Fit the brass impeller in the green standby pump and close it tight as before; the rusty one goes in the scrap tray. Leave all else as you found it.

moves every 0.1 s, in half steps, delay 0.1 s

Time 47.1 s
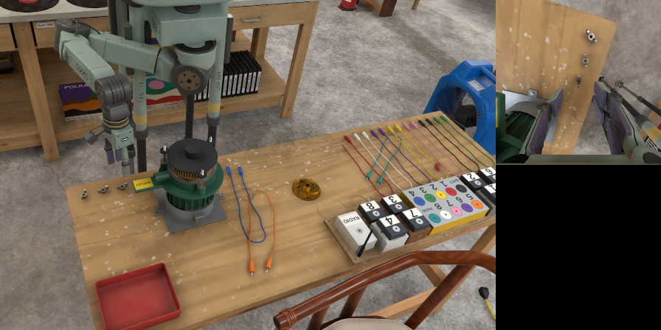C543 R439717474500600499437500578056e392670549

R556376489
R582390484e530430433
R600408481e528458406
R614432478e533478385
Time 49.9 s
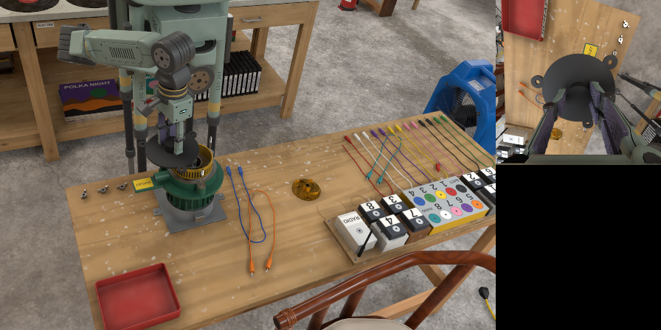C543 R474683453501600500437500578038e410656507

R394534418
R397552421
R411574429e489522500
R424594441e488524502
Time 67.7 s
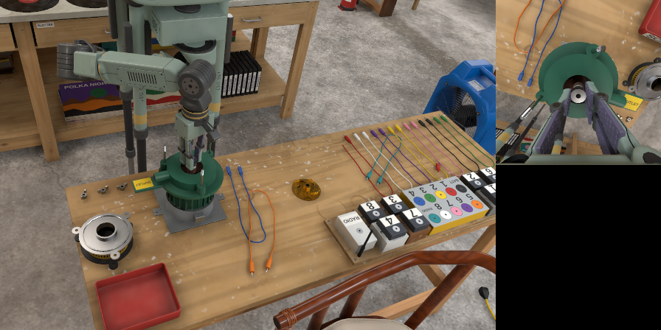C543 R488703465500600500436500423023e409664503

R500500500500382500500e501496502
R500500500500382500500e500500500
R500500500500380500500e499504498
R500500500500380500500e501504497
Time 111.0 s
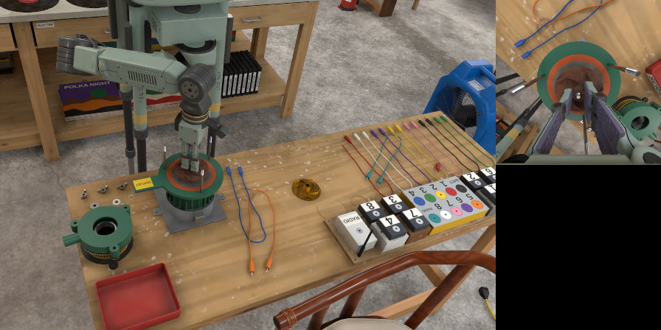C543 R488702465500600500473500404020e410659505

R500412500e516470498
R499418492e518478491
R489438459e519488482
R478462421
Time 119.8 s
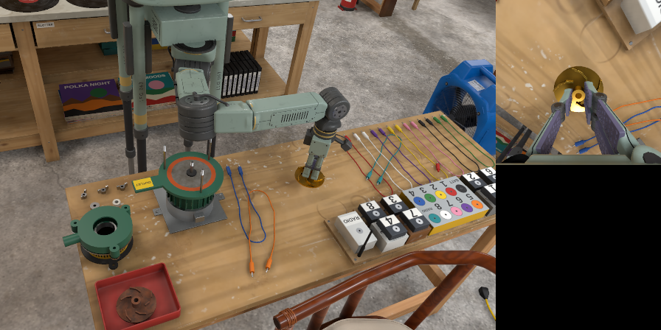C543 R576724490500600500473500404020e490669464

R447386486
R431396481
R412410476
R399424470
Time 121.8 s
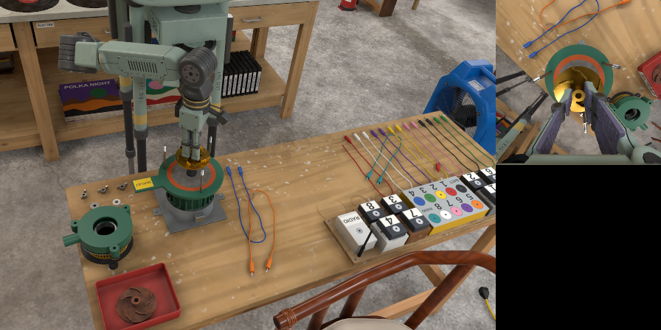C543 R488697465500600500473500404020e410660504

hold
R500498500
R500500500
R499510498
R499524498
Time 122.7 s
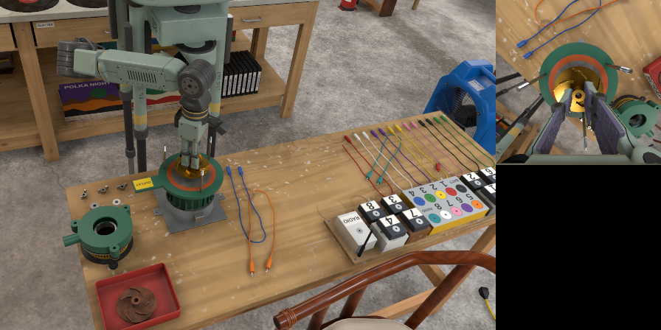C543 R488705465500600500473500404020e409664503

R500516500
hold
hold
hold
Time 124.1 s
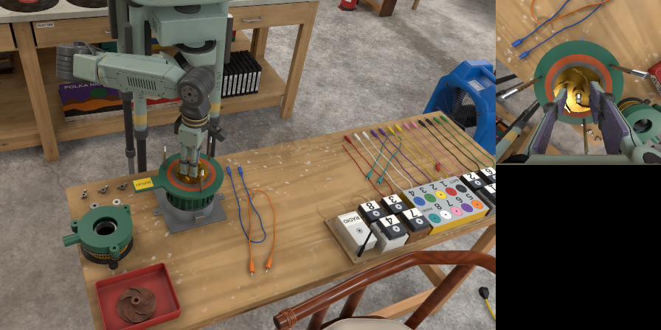C543 R488706465500600500473500404038e409665503

R500420500
R497416499
R485422484
R468434467500500500508
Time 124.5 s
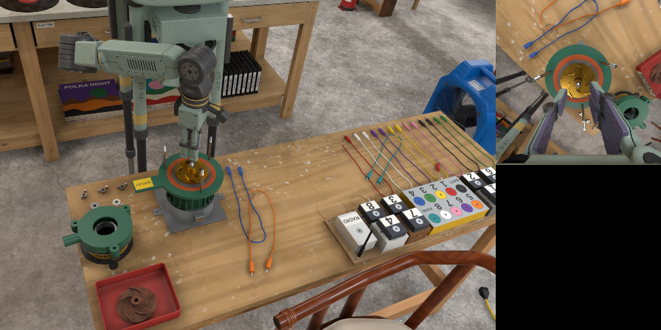C543 R487690464500600500473500404038e411657504

R442470443
R420504424e487504516
R407524413e485500523
R404526412e490506512
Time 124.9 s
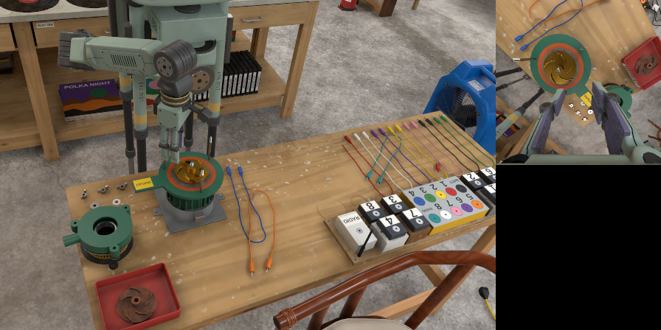C543 R472687450501600501473501404046e409657507

R407528413
R406530410
R409534413e502514484
R410538415e508498488
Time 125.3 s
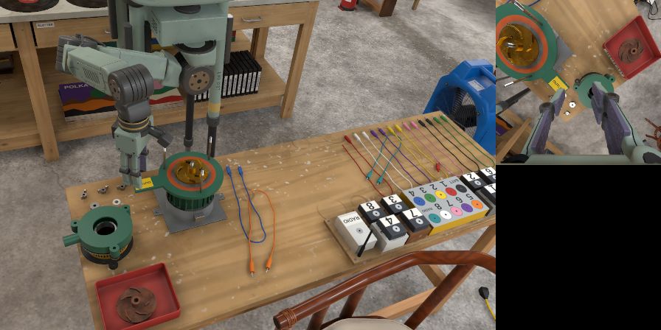C543 R456692434501600501473501404046e409661505

R416554421e507508485
R424574429
R439598442
R456610459
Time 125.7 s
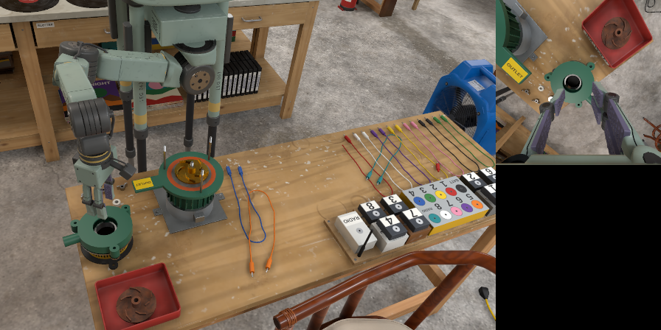C543 R438707417501600501473501404046e410667500

R476604477
R489586489
R499550496
hold
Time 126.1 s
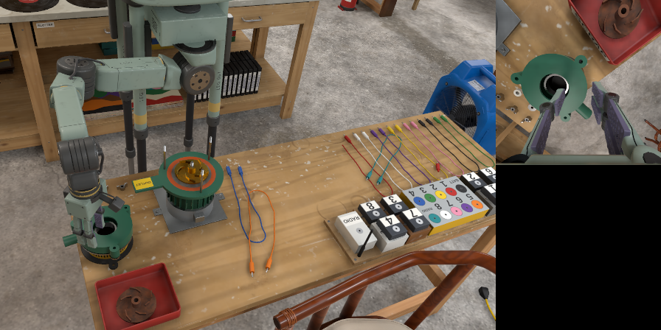C543 R435724414500600500473500404046e408675499

R500502500
hold
hold
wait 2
R500508500
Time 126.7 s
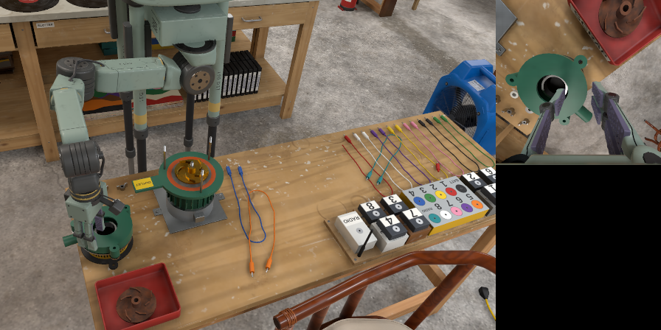C543 R435724414500600500473500404046e408675499

R500518500
R500524500
R500522500500500500482
R501514502
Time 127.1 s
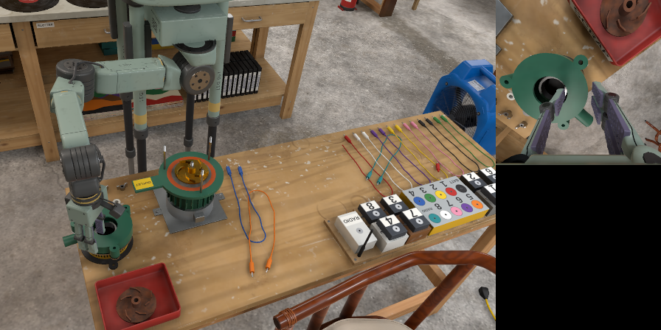C543 R435728414500600500473500404046e407677500

R501506504
hold
hold
hold
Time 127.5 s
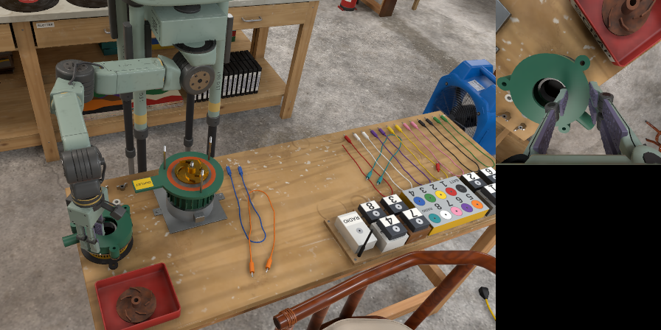C543 R435729414500600500473500404034e407677500

R500500500500500500493
R500500500500500500504
hold
hold
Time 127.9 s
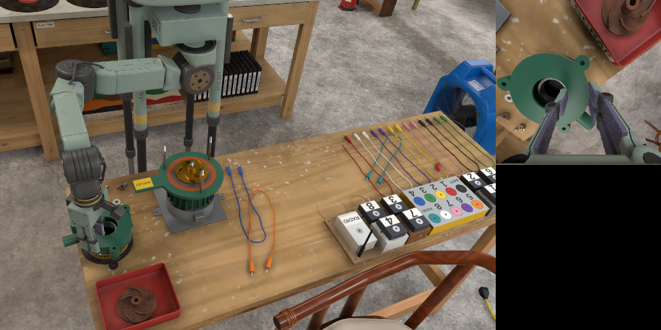C543 R435729414500600500473500404034e407677500

R500476500
R501446502
R503404503500502500500
R509374507
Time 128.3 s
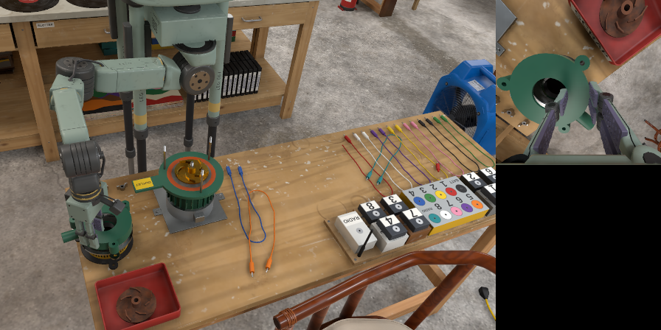C543 R435720415500600499473500404034e408673500

R524364517501504502500
R537372529
R556384545502504499500
R571402556502504499500
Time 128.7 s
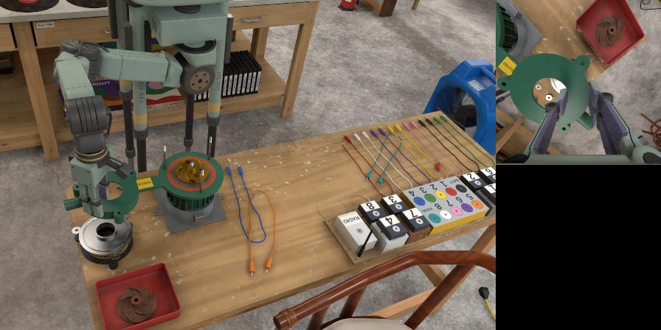C543 R441696419499600499471499404034e411662501

R588424569502504499500e506466517
R598446578e502490506
R604464582502502499500e501494504
R605478584502504499500e503498497
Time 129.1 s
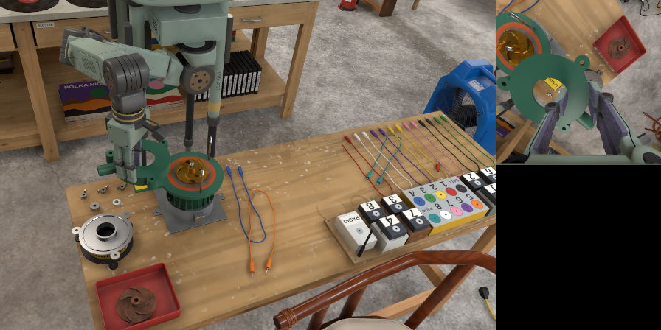C543 R459682433499600499468499405034e413655504

R606486588e509492495
R602496581504504499500e511500485
R580518564e508500488
R548536537e499500498
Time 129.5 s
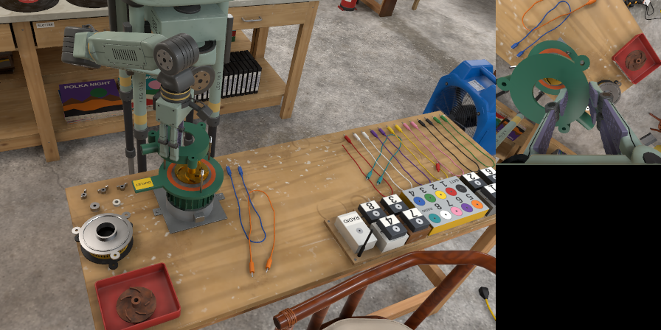C543 R480680450499600499465499406034e414653503

R522530517
hold
hold
hold
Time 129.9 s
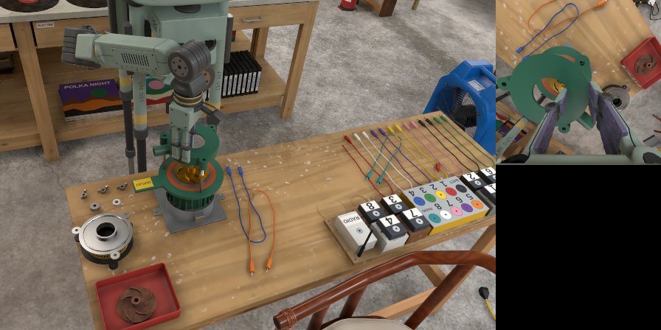C543 R484685454500600500465500406034e414653503

R500510500502502499500
R500524500
R500538500
R500544500
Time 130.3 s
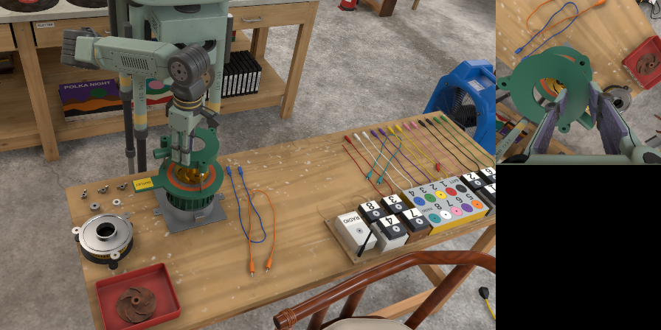C543 R484688454500600500465500406034e414655503

R500554500
R500556500
R501556502
R500552500
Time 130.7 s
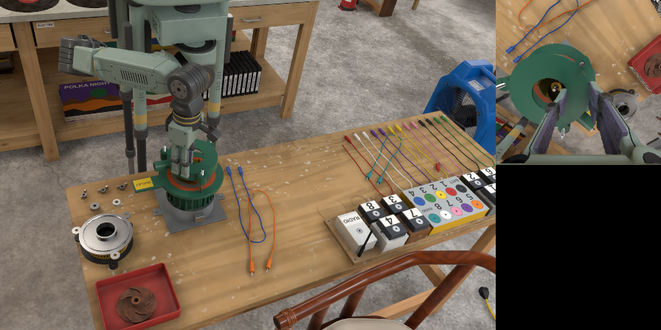C543 R484702454500600500465500406034e411661502

R500542500
R500528500
R501512502
hold
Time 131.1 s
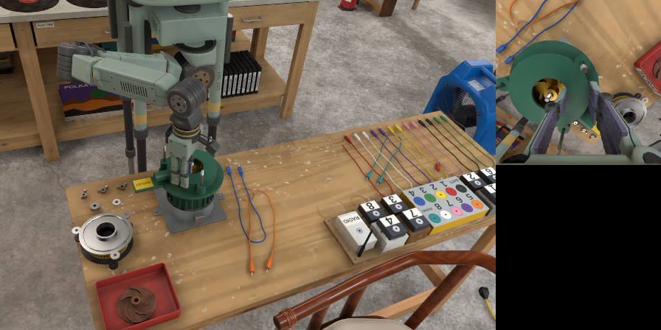C543 R484708454500600500465500406034e409664502

R500498500
hold
R500500500500500500512
R499500498
hold
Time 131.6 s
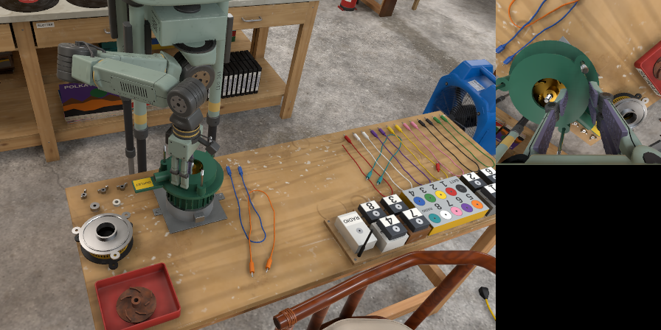C543 R484708454500600499465499406037e409664502

R499502498
hold
hold
hold
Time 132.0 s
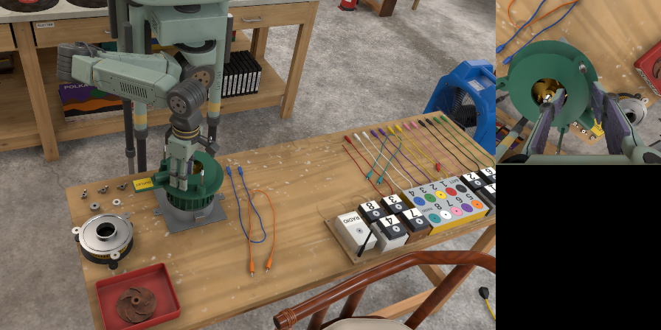C543 R484709453500600500465500406046e409665502

R500468500
R500436500
R500416500
R496416501500498500492
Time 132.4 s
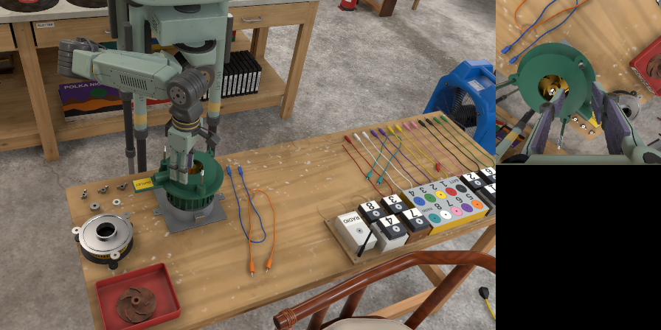C543 R484698454500600500465500406046e411660502

R475422503500486500500
R447438507500468500500
R410474511500454500500e462510553
R387516513500446500500e450512581
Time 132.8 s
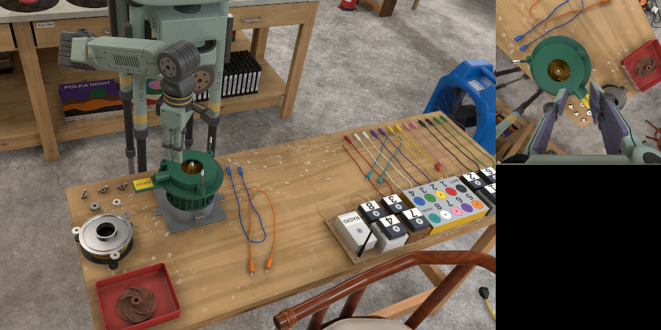C543 R474686455500600499483500401038e408658508

R378546517501440502500e445516598
R382560517501438502500e451522596
R396578514500440500500e461524588
R408592512500440500500e468528579
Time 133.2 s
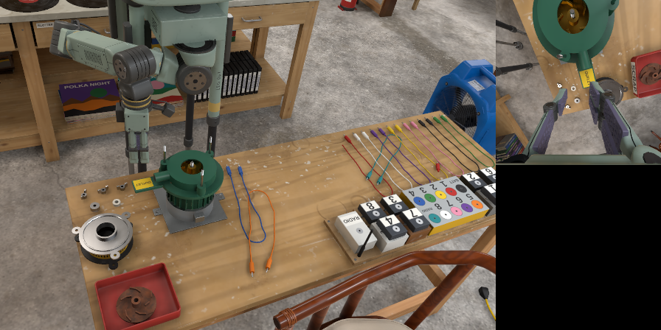C543 R450698458500600500525500403038e398663527

R427608511501440502500e473538559
R445618508501440502500e473564540
R466628507500438500500e476582522
R482624503498442501500
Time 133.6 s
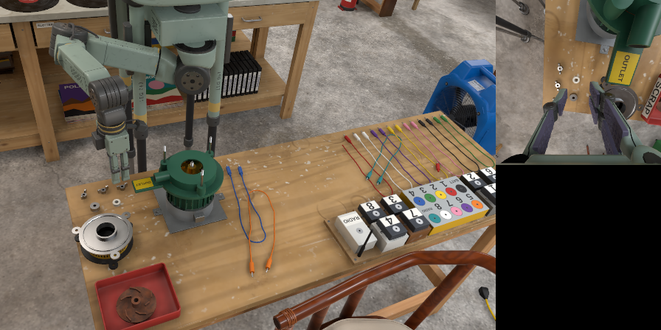C543 R438721460500600500563500422038e393675536

R492612501498452501500
R498586501498468501500
R501550502500482500500
hold
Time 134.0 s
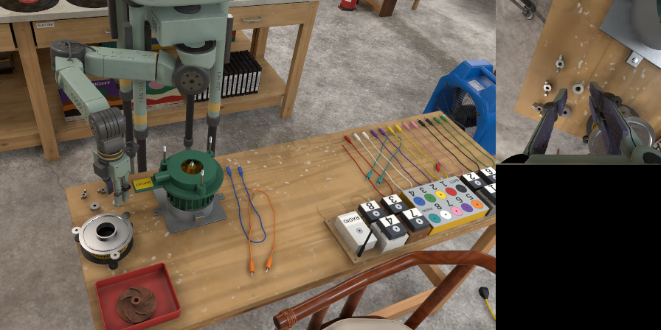C543 R437740460500600500581500441038e391686537

R500500500
hold
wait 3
R500508500
R499518498
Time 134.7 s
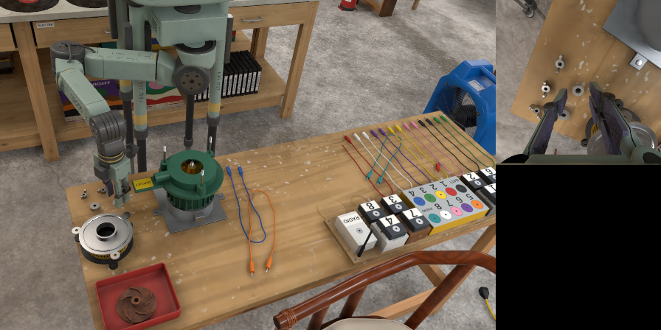C543 R437740460500600500581500441038e391686537

R499522498
R499518498500500500478
R500512500
hold
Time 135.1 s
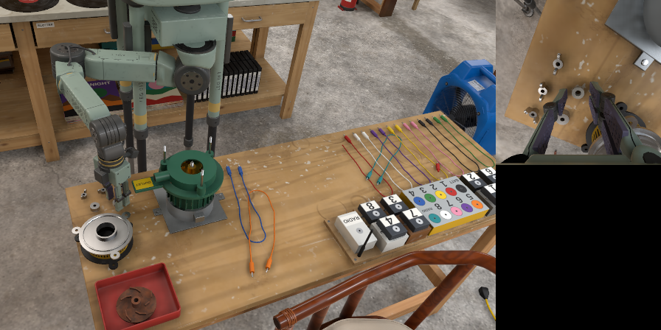C543 R437744460500600500581500441035e391688537

hold
hold
hold
hold
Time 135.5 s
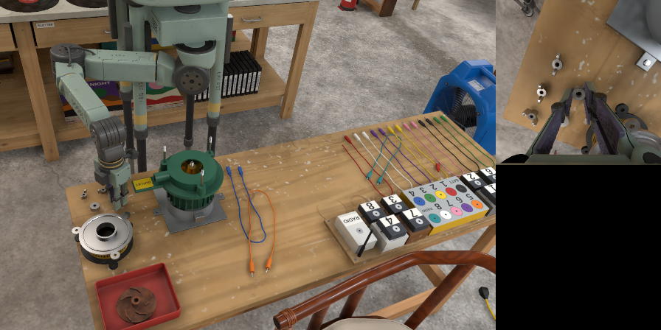C543 R437745460500600500581500441020e391688537

R500500500500500500496
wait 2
R500478500
R500454500
R498424501
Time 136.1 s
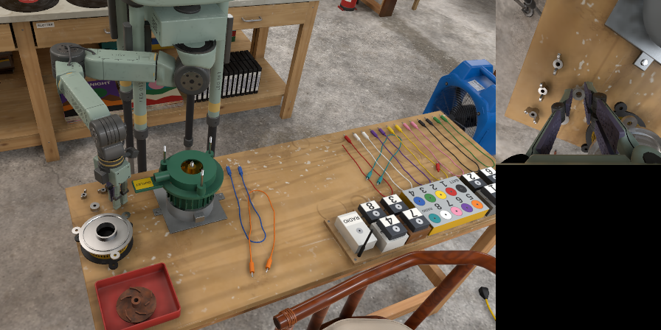C543 R437740460500600500581500441020e391686537

R500406500
R504388499
R509382501e517410500
R520380503e523400500
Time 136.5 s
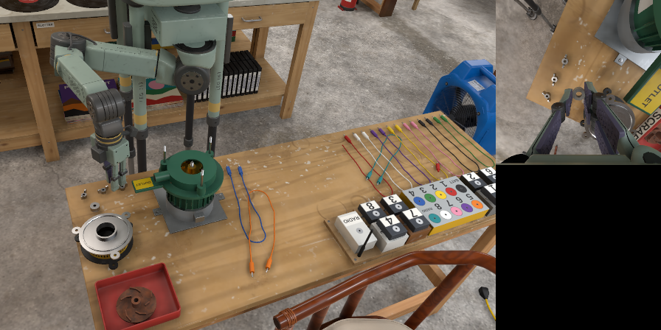C543 R438719460500600500581500441020e393673537

R536380504
R557394504
R575404506
R592420510e527466447
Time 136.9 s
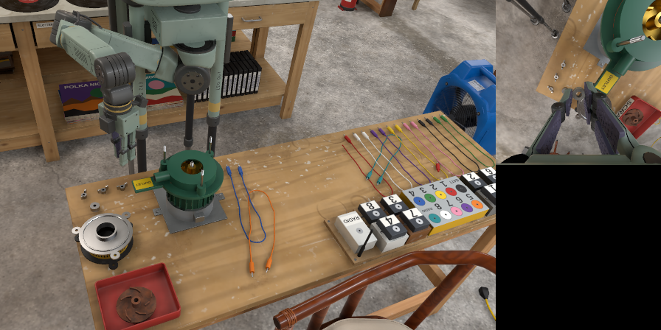C543 R448696461500600500581500441020e399658533

R605434511e527484430
R613454510e532494415
R618470511e539492412
R622486511e545496410
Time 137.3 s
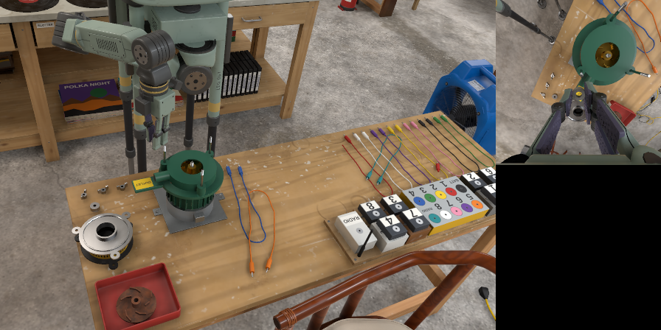C543 R470685463500600500581500441019e405655517

R618502513e546504412
R580536508e528518438
R538564505
R509572501
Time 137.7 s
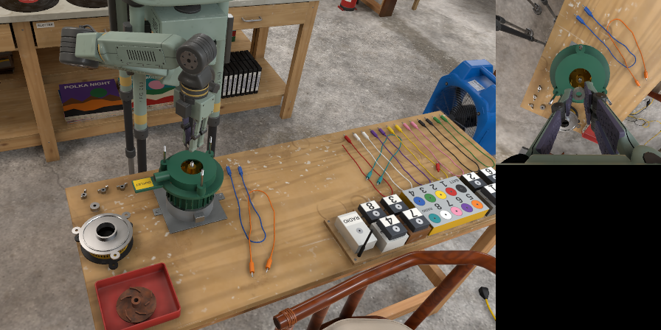C543 R488689465499600500581500441019e412655505

R503562501
R500538500500500500500
hold
hold
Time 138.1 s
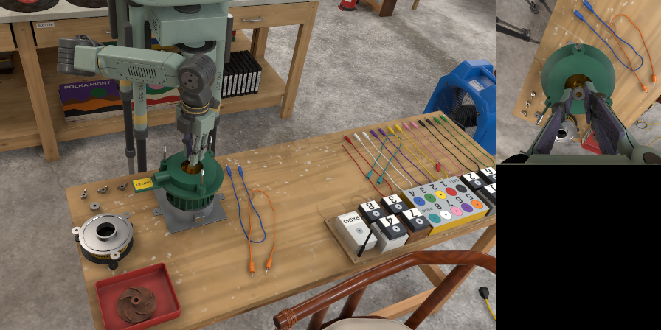C543 R488700465500600500581500441019e410661504

hold
R500512500
R500524500
R500530500
R500526500
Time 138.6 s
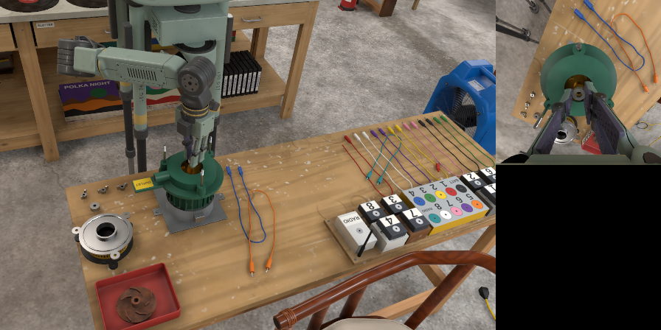C543 R488702465500600500581500441019e409662504

R500516500
hold
hold
R500500500500500500518
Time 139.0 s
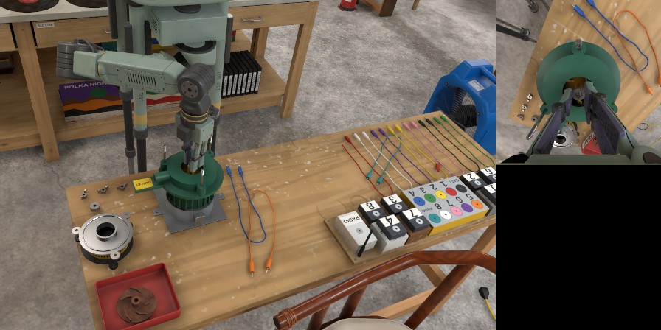C543 R488705465500600500581500441020e409664503

hold
hold
hold
hold
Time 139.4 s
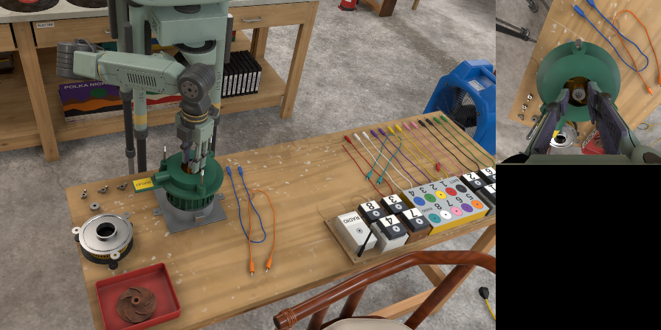C543 R488705465500600500581500441036e409664503

hold
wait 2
R500470500
R500440500
R500418500
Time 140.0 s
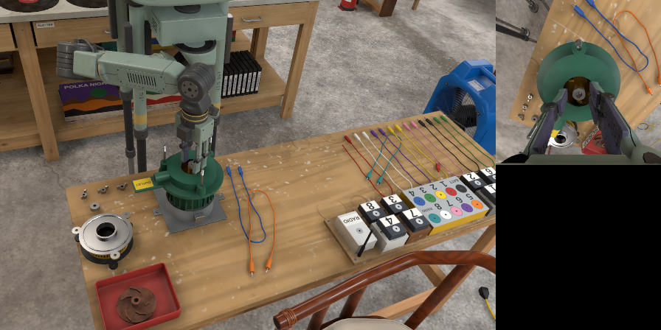C543 R488704465500600500581500441038e409663503

R496420500
R463434493500498500500e496478523
R425456488e476496543
R392486481500498500500e459502571
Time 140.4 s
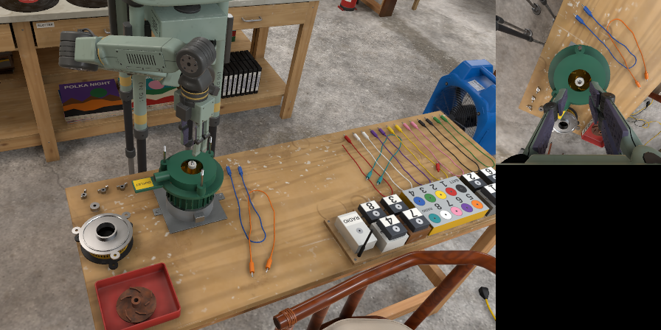C543 R483687464500600500581500442038e409657508

R381512479500496500500e455510577
R374526478e459506584
R376530479e468512572
R379540480501496502500e475506569
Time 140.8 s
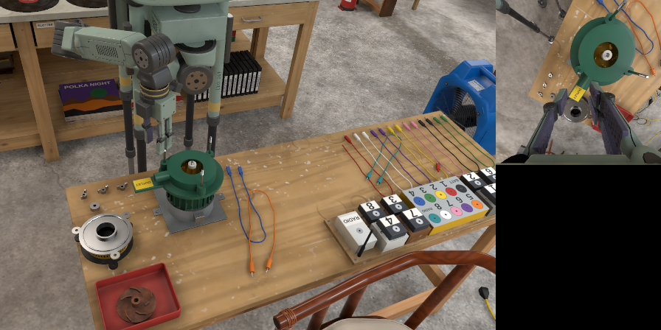C543 R459689460501600500582500443038e400659524

R381552481e475520559
R392568481499496503500e478526549
R406584483e482526541
R424600486498496501500e482534532
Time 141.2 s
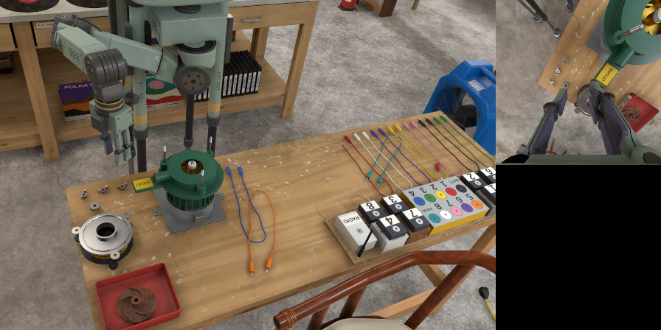C543 R438699456501600500584500445038e397663533

R438614489e481548524
R460622492498496501500e482562513
R477622496
R491608499501496502500
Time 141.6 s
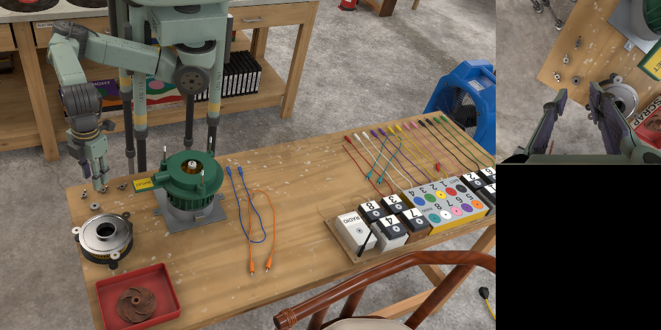C543 R424724454501600500585500447038e392675538

R497586499
R502548499
R500518500
hold
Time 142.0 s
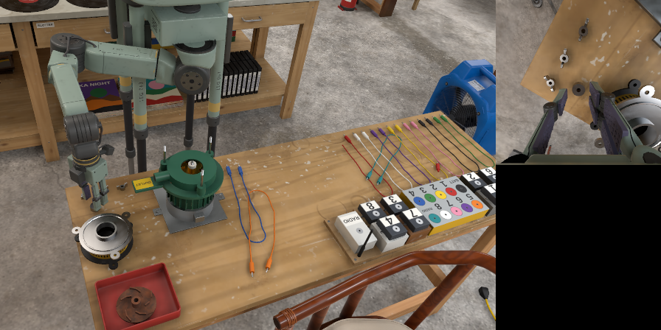C543 R424739454500600501586500449038e391681538

hold
hold
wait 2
R501512497
R500522496
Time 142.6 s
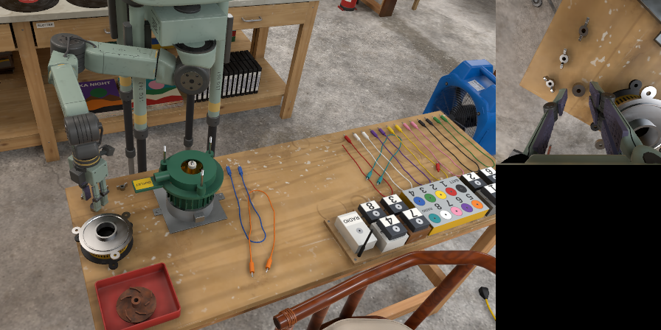C543 R423739454500600500586500449038e391681538

R499528496
R499526498497500499478
R500518500
R501508502500500500500
